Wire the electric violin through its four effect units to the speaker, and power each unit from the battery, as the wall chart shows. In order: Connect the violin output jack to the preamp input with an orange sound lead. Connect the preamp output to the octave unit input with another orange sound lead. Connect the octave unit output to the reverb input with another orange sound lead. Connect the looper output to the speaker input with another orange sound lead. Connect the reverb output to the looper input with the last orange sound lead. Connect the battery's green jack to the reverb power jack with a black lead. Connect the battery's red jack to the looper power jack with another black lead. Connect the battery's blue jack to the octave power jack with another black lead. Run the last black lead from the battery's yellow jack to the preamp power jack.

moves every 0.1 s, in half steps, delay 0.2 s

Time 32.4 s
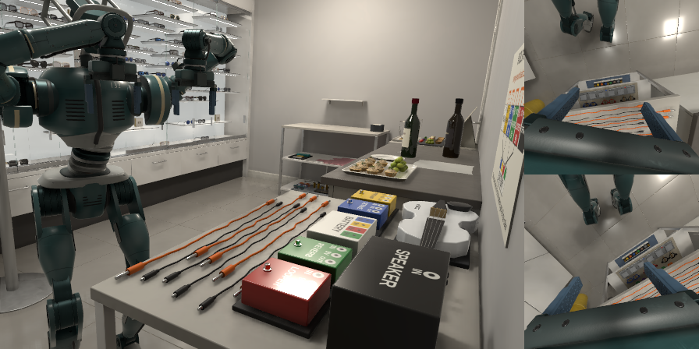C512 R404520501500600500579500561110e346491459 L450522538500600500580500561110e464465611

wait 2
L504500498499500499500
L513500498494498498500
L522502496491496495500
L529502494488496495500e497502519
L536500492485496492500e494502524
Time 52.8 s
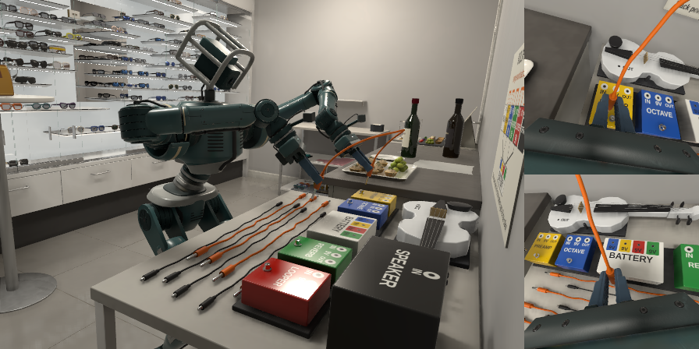C512 R543555477569572490485501401012e431523466 L591558534566565462450501414012e564500627

R547504489496502480500 L544504462491500484500e505518470
R535502491498500485500 L532504473492500488500
R521502494498500490500 L520502483495500490500
R508498497 L509500492
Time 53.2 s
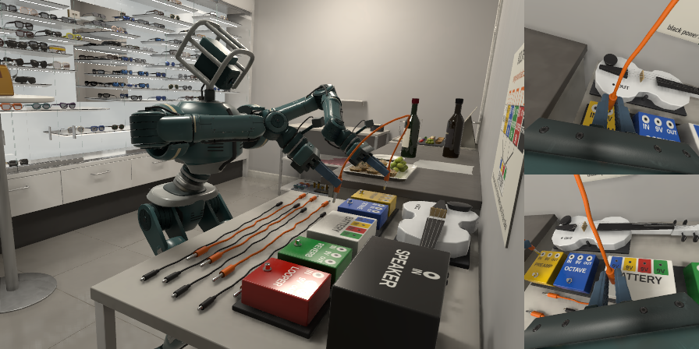C512 R555556475579561487484500401012e437526466 L601559525574553459451500413012e565504619

R504500498 L503500497
hold
hold
L500500500
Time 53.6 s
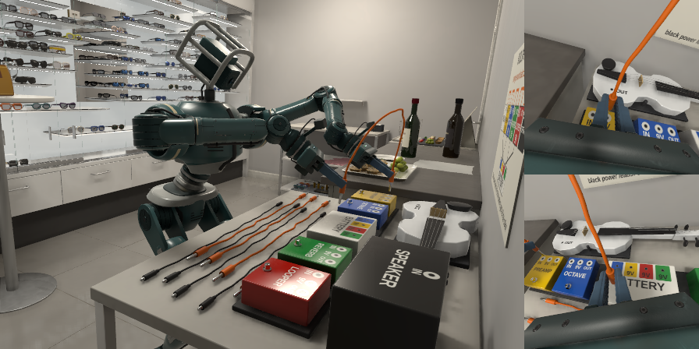C512 R557556474580558487484500401012e438527466 L603559523576550458451500413012e566505617

hold
hold
hold
hold
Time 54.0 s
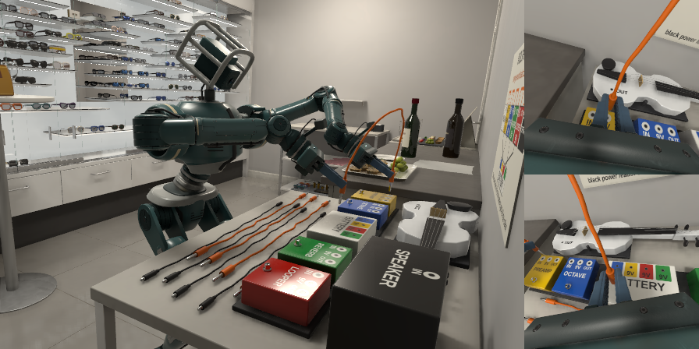C512 R557556474580558487484500401012e439527466 L603560523576550458451500413012e566505617

hold
L501500499
R500500503 L514500491
R503500505 L529502483
R508500509500498500500 L544504475
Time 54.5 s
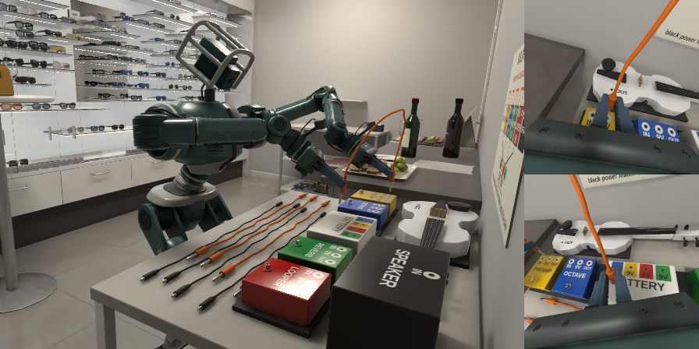C512 R557556474580558487484500401012e439527466 L603560523576550458451500413012e566505617

R509500514 L552506469e500514470
R511502521500498500500 L557506465e498516463
R514502523500496500500 L555504466e498522463
R516502525 L545508473e498522472
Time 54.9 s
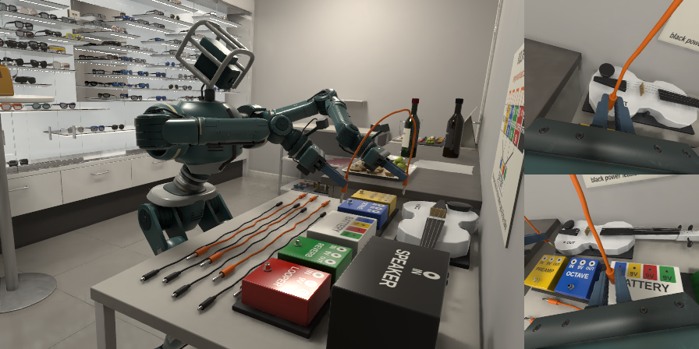C512 R558556477580558488485500401012e440527467 L613561517575550458451500413012e566508612

R517500526500496500500 L530514481e499518477
R516500527500496500500 L515516492
R516502527500496500500 L504520498
R517502529500496500500 L500520500
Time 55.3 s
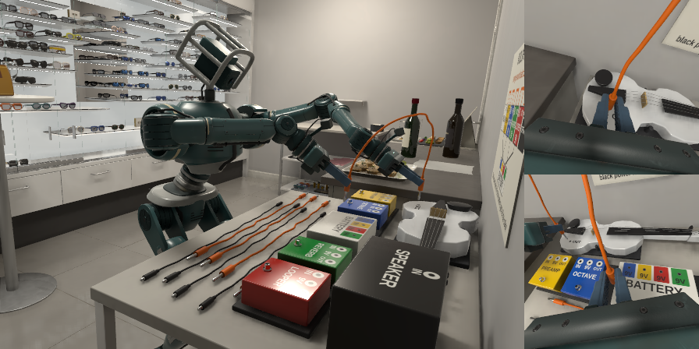C512 R562556482581558490487500401012e444527468 L621563511575550458451500413012e565512606

R519500527 L500522500
R517500526500496500500 L500524500
R516502525 L500526503
R517502526500496500500 L500528503
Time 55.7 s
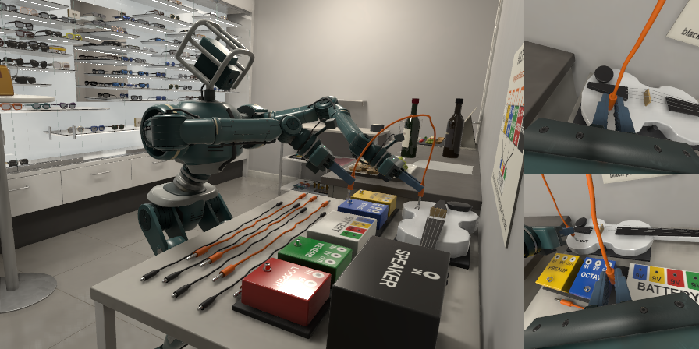C512 R565557488581558492490500401012e449527469 L621567511575550457451500413012e566515605

R516502525 L500534503
R514502520500496500500e513496506 L501540501
R512502516e509494505 L502542504503500503500
R509502511 L503546503
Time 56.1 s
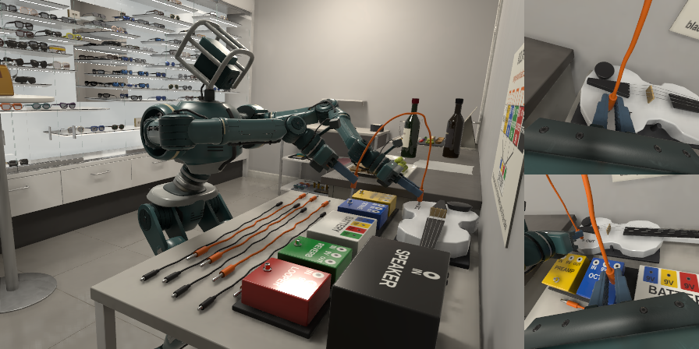C512 R568557493581558494492500400012e453527471 L621571511576548457451499413012e566518604

R507502507 L503544503
L502532504
hold
hold
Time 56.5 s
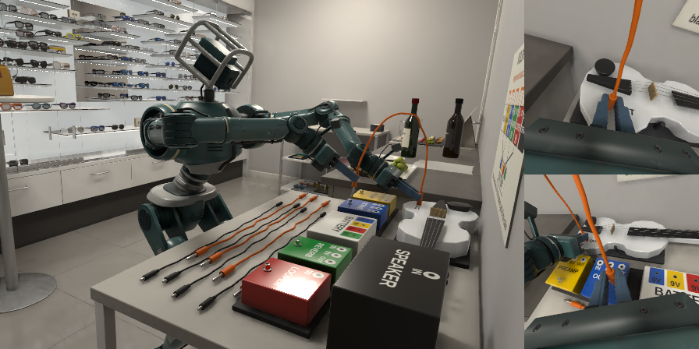C512 R569557496581558495493500400012e455527472 L621574511576547456450500413012e567520604

hold
R504504498
R505506497
hold
R505504497
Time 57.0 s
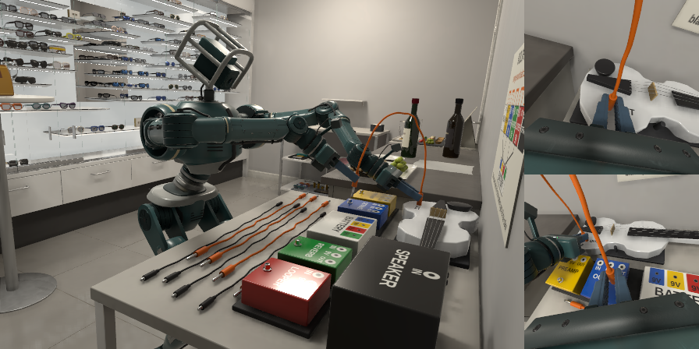C512 R570557496581558495493500400012e455527472 L621574511577547456450500413012e567520604

hold
hold
hold
L503518503
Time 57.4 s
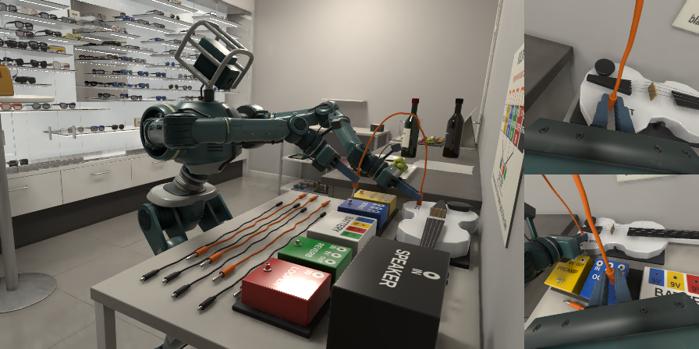C512 R570557495581558494493500400012e455527472 L621574511577547456450500413012e567520604

L503504503e497490497
L503500503e496486496
L503498503e499494499
L503496503e500498500
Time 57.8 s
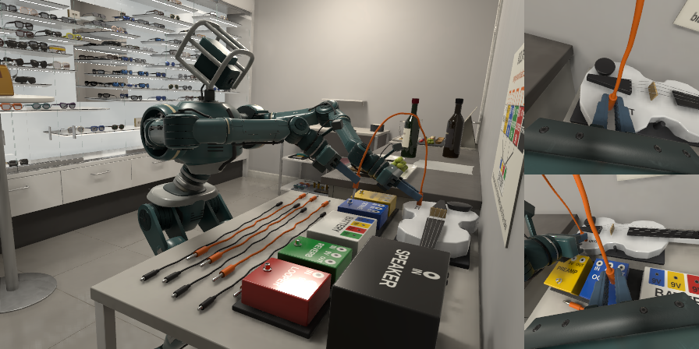C512 R570558495581558495493500400012e455527472 L621574511575549457450500413012e567519604

hold
hold
L503496503500498500510
L502496504500498500509
hold
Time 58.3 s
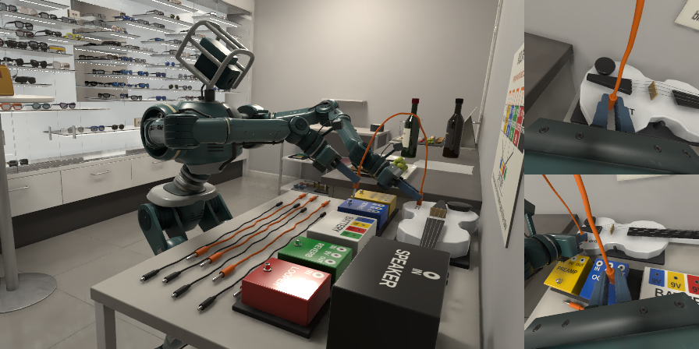C512 R570557495581558495493500400012e455527472 L621574511575550457450500413012e566518604

L499500499
R502500504 L497500500501500501500
R505500510 L490498505503500505500
R511500518500498497500 L482490511506500511500e505498518
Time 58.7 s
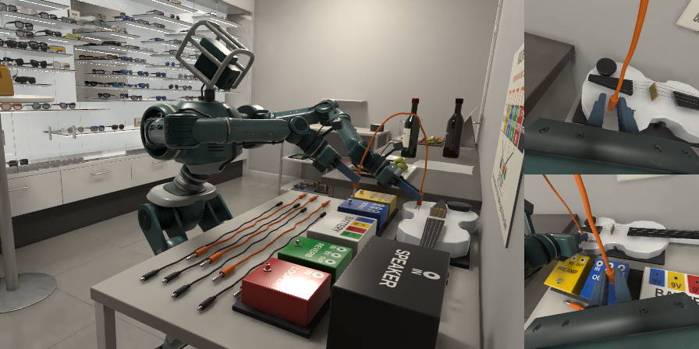C512 R570557495581558495493500400012e455527472 L622573511575550458451500413021e566518604

R519500527 L471484517511502518500
R525502535500496497500 L462480531513508522500
R530502545500496497500 L457472542510514519500
R533502550500496494500 L455468557509520516500
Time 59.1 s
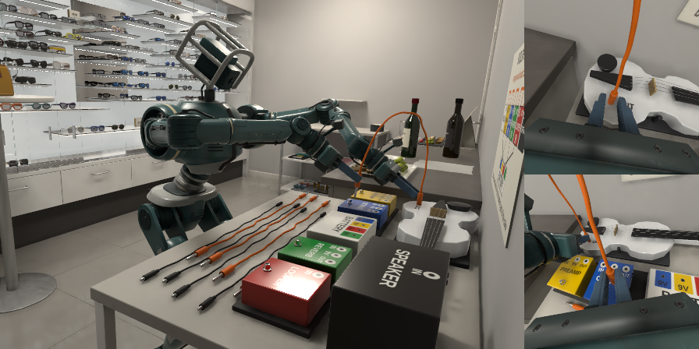C512 R573557499582557495494500400012e458527473 L618571514571558460451500413021e567517607

R534500552500496494500 L453466565508526512500
R533500550e540498527 L453466574508530509500
R533500550500496497500e539494529 L457472579508528509500
R534500552500496494500 L460478585510528509500
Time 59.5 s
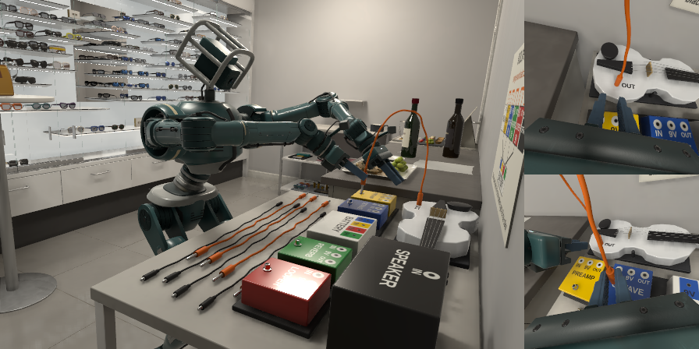C512 R580558509583555498497500400012e466529478 L608565525558569456439500421021e568510623

R534500549500496494500 L461484589512526511500e486502600
R533500550501496496500 L464488591512526511500e480508598
R534500552500496497500 L465490594512526511500
R531502549500496497500 L466492593512524508500
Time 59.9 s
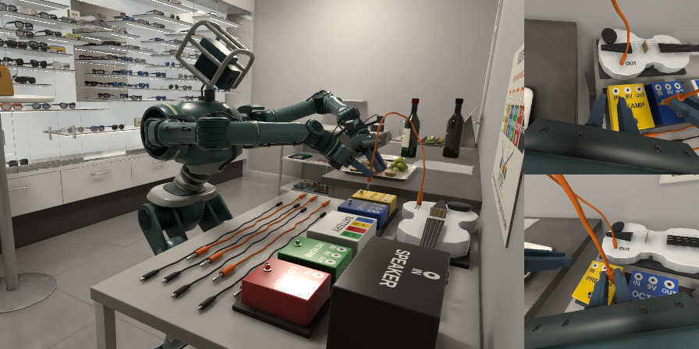C512 R587558520585553500500500400012e474529484 L600559543543575450424501435021e567509645

R525502541500496497500 L468490587512524508500
R519502530500498497500 L473492572510520509500
R514500518500498497500 L482496551507514507500
R506500508 L490498529504508504500
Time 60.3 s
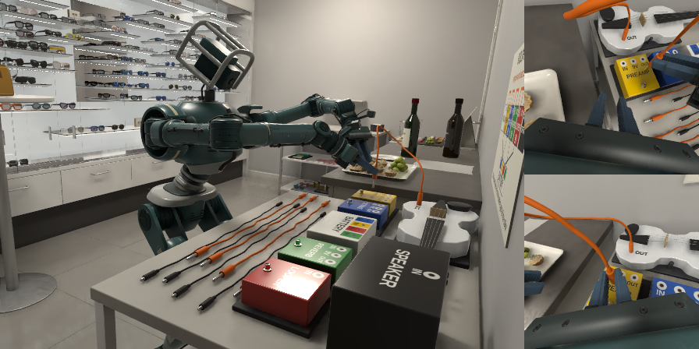C512 R593558530586551503503501400012e481530491 L593557563530582450413501450021e562515664

R503500503 L497500513
R502500504
hold
L499500501
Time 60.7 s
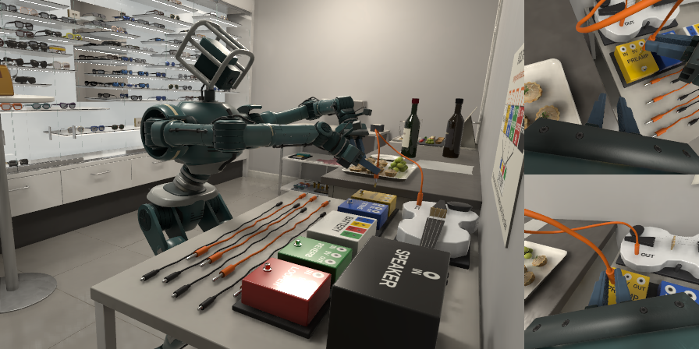C512 R595558533587550503504500400012e483531493 L590556570524584451410500456021e560518670

hold
L500500500
hold
hold
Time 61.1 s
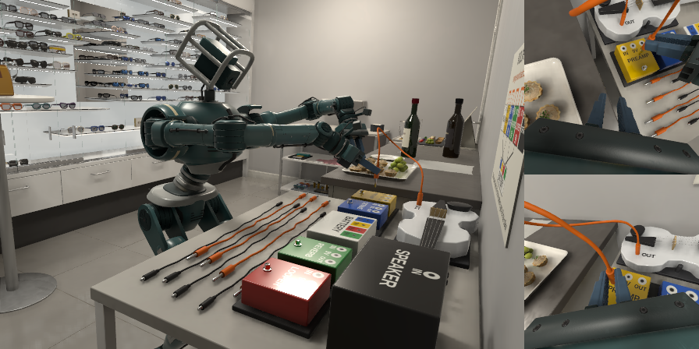C512 R595558533587550503504500400012e483531493 L590556570524584451410500456021e560519670

hold
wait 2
R499498501
hold
R499498501
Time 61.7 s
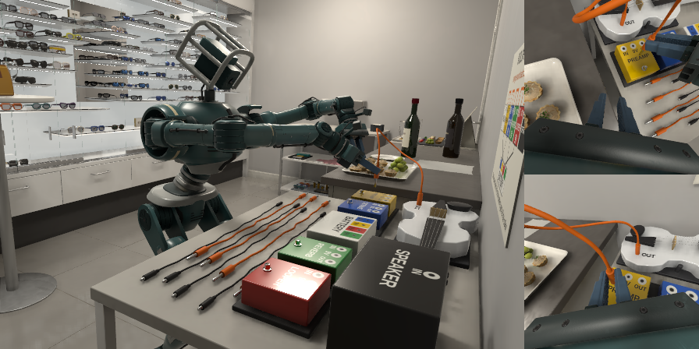C512 R595558533587550503504500400012e483531493 L590556570524584451410500456021e560518670

hold
hold
R514500499
R531502498
R548506497
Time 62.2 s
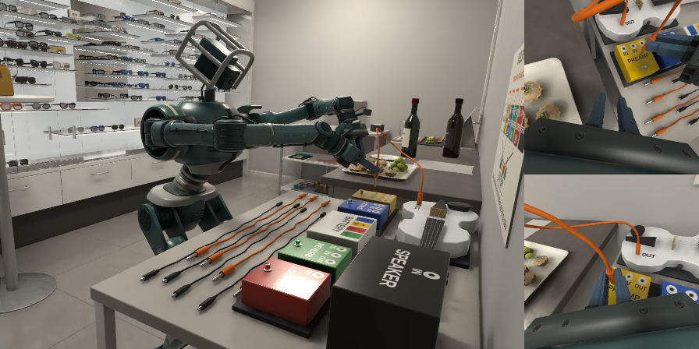C512 R595558533587550503504500400012e483530493 L590556570524584451410500456021e560518670

R556508497
R545512497
R528516498
R513518498
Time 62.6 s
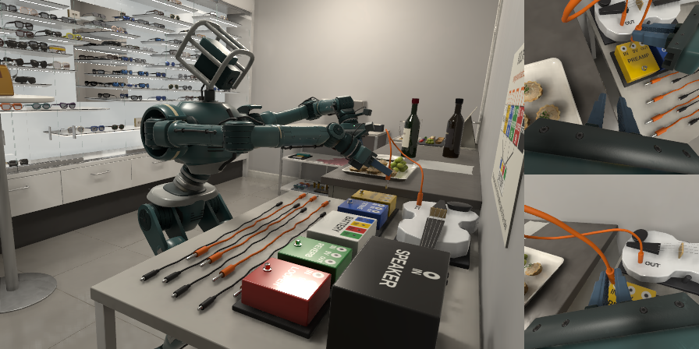C512 R606559533586550503504501400012e488532500 L590556570524584452410500456021e560518670

R503520500
R500520500
R500522500
R500524500
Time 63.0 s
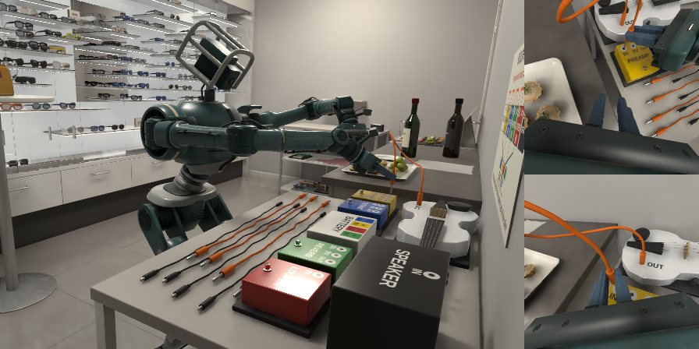C512 R608563532587550503504500400012e490534503 L590556570524584452410500456021e560518670

R500526500
R500526500e501508501
R499532499e500508500
R500538500
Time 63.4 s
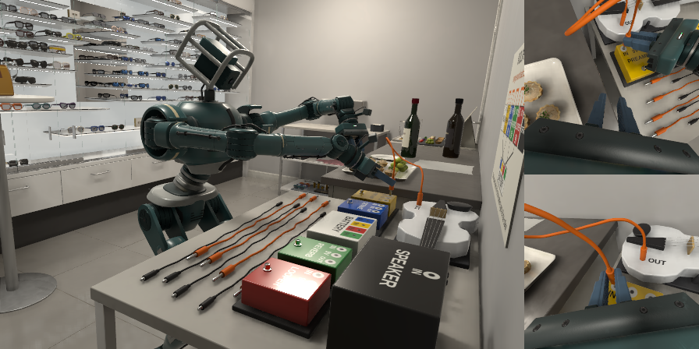C512 R608567532587549503504500400012e490537503 L590556570524584451410500456021e560518670

R500540500
R501544499
R501538499
R501528499
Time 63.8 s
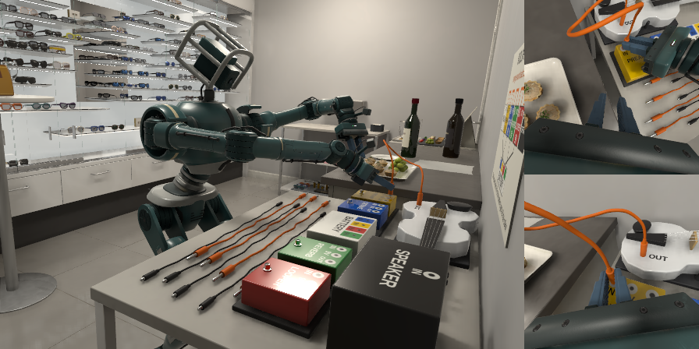C512 R608571532588548504504500400012e490539503 L590556570524584451410500456021e560519670

hold
hold
R503516500
R503504500
R503498500
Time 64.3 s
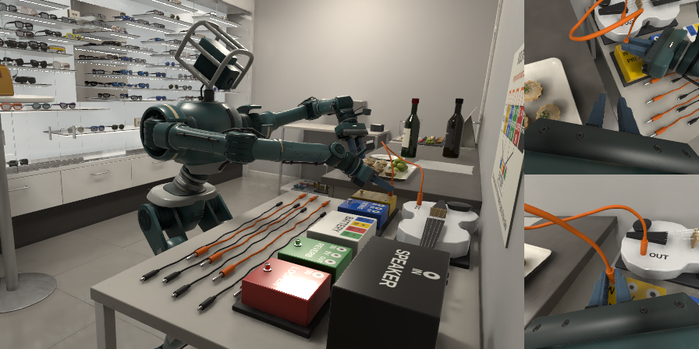C512 R608572532588547504504501400012e490540503 L590556570524584451410500456021e560519670

hold
R503496500
hold
hold
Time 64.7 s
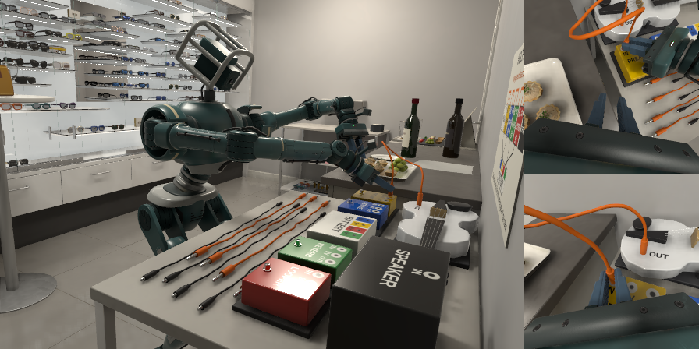C512 R608572532586550504504501400012e490539503 L590556570524584451410500456021e560519670

R501496499499500499510
R501496499499500499509
hold
hold
R496498502500500503500
